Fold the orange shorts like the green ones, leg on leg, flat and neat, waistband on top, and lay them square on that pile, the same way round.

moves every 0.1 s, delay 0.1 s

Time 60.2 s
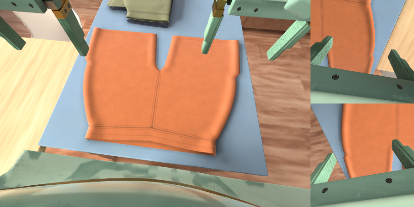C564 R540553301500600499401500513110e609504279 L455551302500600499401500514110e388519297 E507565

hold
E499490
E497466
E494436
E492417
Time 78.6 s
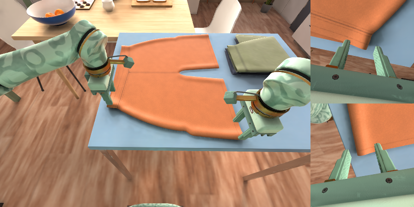C554 R567606300500600503502497600047e631540266 L462606332500600502498502400047e400556295 E500555

hold
L500499499
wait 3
R500504500 L500503500
R500509500 L500508500
R500513500 L500513500
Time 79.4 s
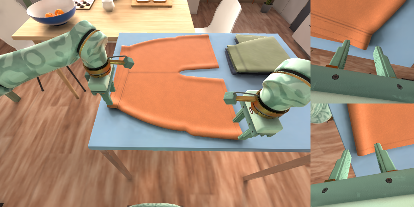C554 R567607300500600503502497600047e630540266 L462607332500600502497502400047e400557295 E500555

R501515501 L500515500501499499500
R501515501 L500516501
R500515500500501500500 L499515500
R500514500 L499513501
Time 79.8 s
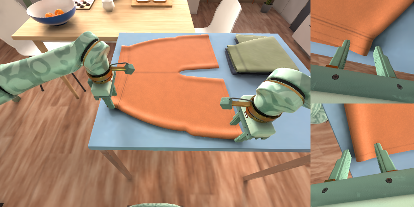C554 R567613301500600503502497600047e630542267 L462613333501600503498503400047e400560293 E500555

R501511500 L500511500
R500506500 L500506500
hold
R500500499
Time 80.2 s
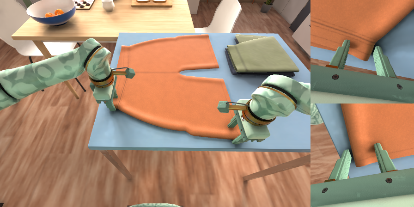C554 R567617301500600502503498600047e629545268 L462617333501600503498503400047e401562293 E500555

hold
L500500499
L500501499
R500501499 L500502500
L500502500
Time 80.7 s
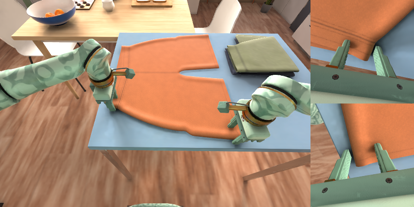C554 R567617301500600503503497600047e630545267 L462617333501600503498503400047e401562293 E500555

R500502500 L500502500
L500502500
L501503500
hold
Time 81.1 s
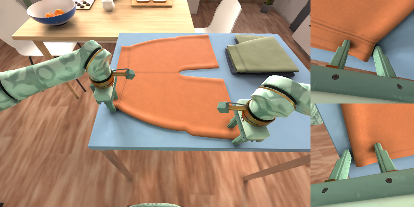C554 R567617301500600503503497600047e630545268 L462618333501600503498503400047e401563293 E500555

hold
L500502499
R500502499
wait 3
R500501501499500500489 L500502501499500500489
R500501503 L500502504
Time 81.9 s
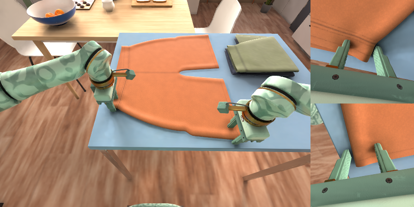C554 R567617301500600503503497600047e630545268 L462618333501600504498504400047e401563293 E500555

R500502504 L500502504
hold
hold
hold
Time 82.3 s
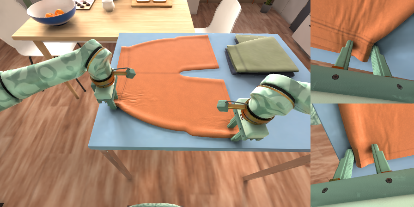C554 R567617302500600503503497600036e629545268 L462618334501600503498503400036e401563293 E500555

R500502502500500500490 L500502502500500500490
R500502505 L500502505
R501502505500500500497 L500503504499500500497
L499502503
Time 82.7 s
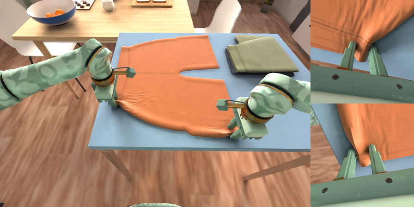C554 R567617303500600503503497600024e629545269 L462618335501600504498504400023e402563293 E500555

L499502501
hold
hold
R500502502499500500490 L499502502500500500490
R500502504 L499502504
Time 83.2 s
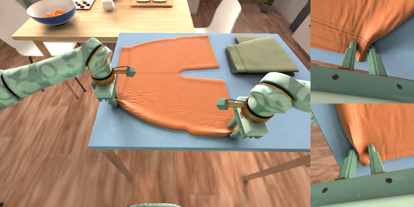C554 R567617304500600503503497600024e629545269 L462618336501600503498503400023e402562294 E500555

R501502504 L499502504
R501502503
hold
L500502501
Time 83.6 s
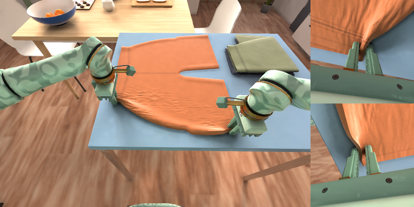C554 R567617305500600503503497600014e629545269 L462618337501600503498503400014e403562294 E500555

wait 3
R500501502500500500493 L499502502500500501493
R500502504500500499493 L499502504500500501493
R501502504500500499493 L500502504500500500493
R501502502500500500500
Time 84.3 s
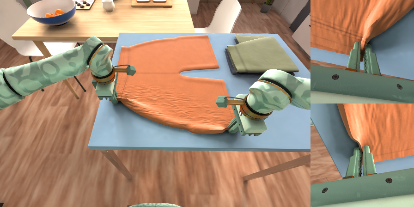C554 R567617306500600503502497600005e628545270 L462618338500600503498503400009e403562295 E500555

hold
L499502501
hold
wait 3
R501496505 L499500503
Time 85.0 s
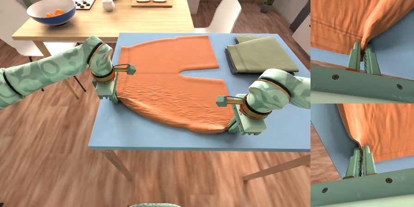C554 R567617306500600503502497600005e628545270 L463618338501600503498503400009e403562295 E500555

R501490508 L500496505
R500485511500501500500 L500493506500501501500
R500482511500502500500 L500491505
R500479512 L500489506499501500500
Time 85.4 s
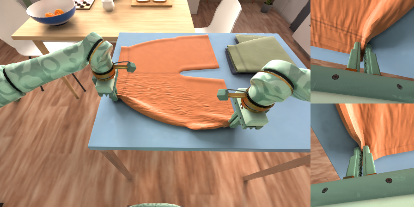C554 R567612309500600502504498600005e628542271 L463616340500600503497503400009e404560296 E500555

R500478514500501499500 L500488507
R500477515500501499500 L500488508500501500500
R500476515499502500500 L500487508500502500500
R500474516 L500486508
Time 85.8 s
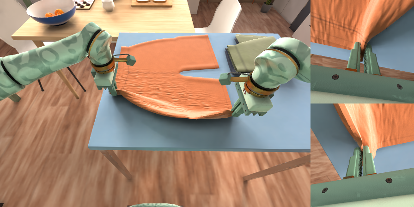C555 R567602316500600502505498600005e626538274 L463611343501600502495502400009e406557297 E500555

R500473516500502500500 L500486509500502500500
R500472516 L500486509
R500472517500501499500 L500485509500502501500
R501471518500502499500 L500485509
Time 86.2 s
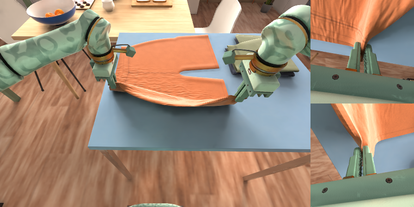C554 R567591323500600501507499600005e624533277 L463605347500600502493502400009e407553300 E500555

R501471518 L500485509499502500500
R501471517500502500500 L500485509
R500472517 L500484509500501500500
R500473517500502500500 L500485508500501501500
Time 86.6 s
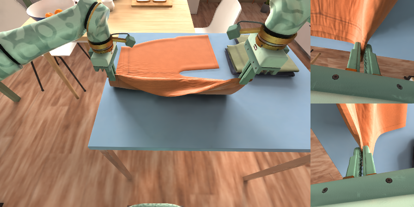C555 R568579330500600501510499600005e621528280 L463599351500600501491501400009e410548302 E500555

R500473516 L501485508500502501500
R501473515500502499500 L501486508500502500500
R501474515 L500487508
R500476515500501500500 L500488508500501500500
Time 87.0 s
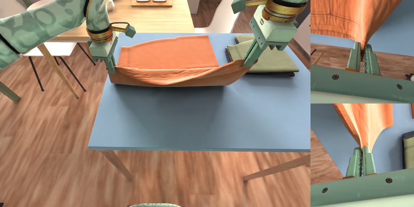C555 R568568337501600500512500599005e616521284 L463593355500600501489501401009e412544303 E500555

R500477514500501500500 L500488507500501500500
R500479512 L500489506500501500500
R500480511500501499495 L500489506500501500500
R501483509500502499500 L500491505
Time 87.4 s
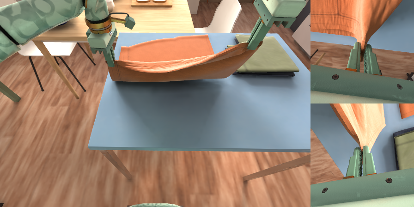C555 R568560342500600500513500599004e612516286 L463589358500600500487500401009e415540304 E500555

R501485508 L501492504500501500500
R501491505 L500495502
hold
R500499499
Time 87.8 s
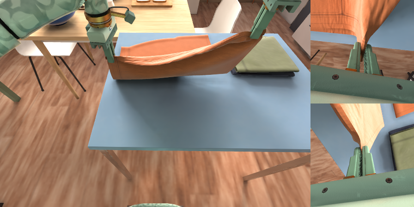C555 R568556345501600500515500599003e609514287 L463587359500600500486500401009e416539305 E500555

hold
R500499499
hold
hold
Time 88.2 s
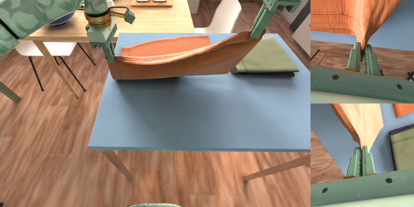C555 R568556345501600500514500599003e609514287 L463587359500600500486500401009e416539305 E500555

hold
hold
hold
hold
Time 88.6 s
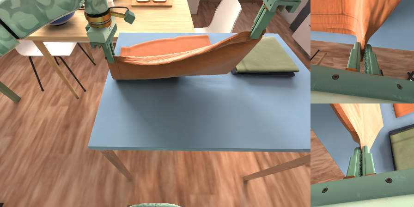C555 R568556345501600500514500599003e609514287 L463587359500600500486500401009e416539305 E500555

hold
hold
B501499501
B503497502
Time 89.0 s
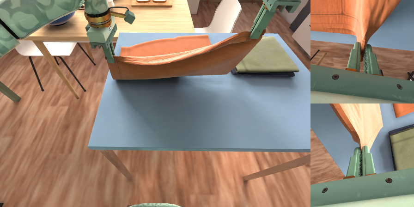C554 R568556345501600500514500599003e610514288 L463587359500600500486500401009e416539305 E500555

B505495504
B508493506
B510491508
B512488510
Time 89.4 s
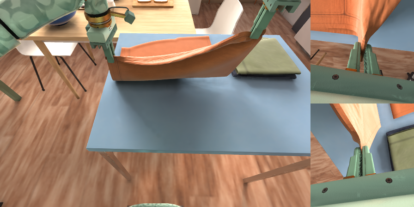C554 R568556345501600500514500599003e609514287 L463587359500600500486500401009e416539305 E500555

B513486511
B515485512
B517484513
B518483515
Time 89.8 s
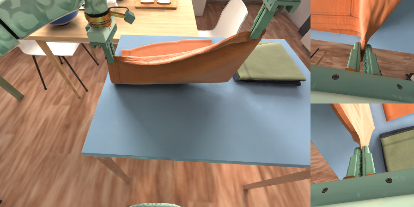C554 R568556345501600500515500599003e609514286 L463587359500600500486500401009e415539305 E500555

B519481516
B520480516
B522480517
B522480518
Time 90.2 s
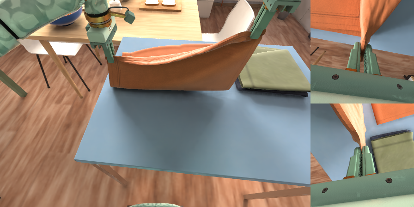C554 R568556345501600500515500599003e609514288 L463587359500600500486500401009e416539305 E500555

B522479518
B522479518
B522479517
B521479517
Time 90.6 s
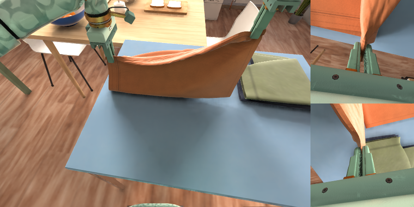C555 R568556345501600500515500599003e609514287 L463587359500600500486500401009e416539305 E500555

B521480517
B520481516
B519482515
B517483514
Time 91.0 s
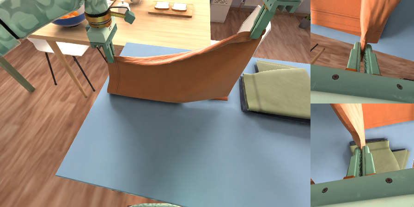C555 R568556345501600500515500599003e609514287 L463587359500600500486500401009e416539305 E500555

B516485512
B514487511
B512488510
B510490509
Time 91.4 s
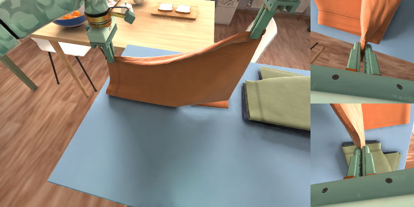C555 R568556345501600500515500599003e609514287 L463587359500600500486500401009e416539305 E500555

B508492507
B506494505
B504496503
hold
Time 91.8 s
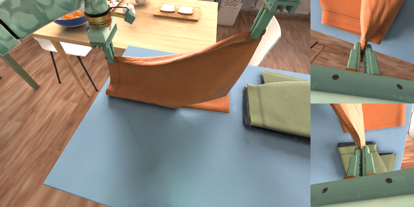C555 R568556345501600500515500599003e609514287 L463587359500600500486500401009e416539305 E500555

hold
hold
hold
hold
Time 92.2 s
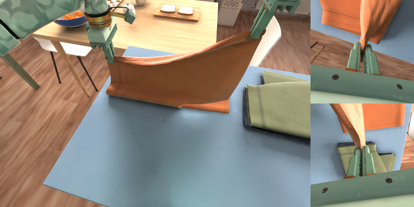C555 R568556345501600500515500599003e609514287 L463587359500600500486500401009e416539305 E500555

hold
hold
hold
hold
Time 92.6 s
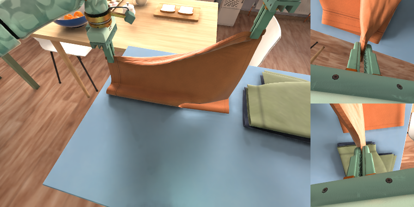C555 R568556345501600500515500599003e609514287 L463587359500600500486500401009e416539305 E500555

hold
hold
hold
hold
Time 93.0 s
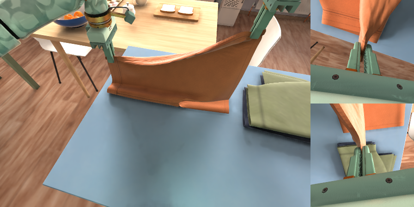C555 R568556345501600500515500599003e609514287 L463587359500600500486500401009e416539305 E500555

hold
hold
hold
hold
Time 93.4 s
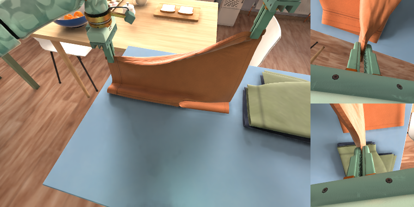C555 R568556345501600500515500599003e609514287 L463587359500600500486500401009e416539305 E500555

hold
hold
hold
hold
hold
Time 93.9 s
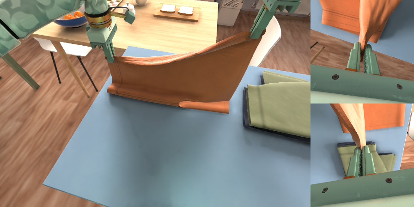C555 R568556345501600500515500599003e609514287 L463587359500600500486500401009e416539305 E500555

hold
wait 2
R499497496 L500498498500501500500
R498495492500501500500 L499498497
R496494488500502500500 L499497495500502500500
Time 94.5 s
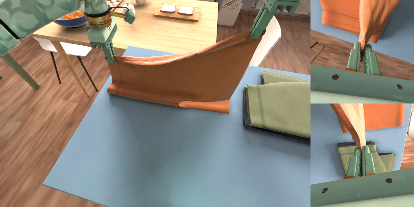C555 R567556344501600500515500599003e610513287 L463586359500600500485500401009e415539305 E500555

R496494486500503500500 L498497494500503500500
R495494485500503500500 L499497494500503500500
R495495484 L499497494500503500500
R495496483500502500500 L499496494500503500500
